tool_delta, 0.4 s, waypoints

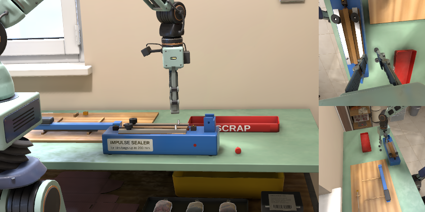R 28 379 1585, -1 100 1, -2 -1 100, 36. Base. Camera 504, -1 23 97, 100 5 0

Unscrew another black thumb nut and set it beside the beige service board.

R581488477501500591500 B500500500
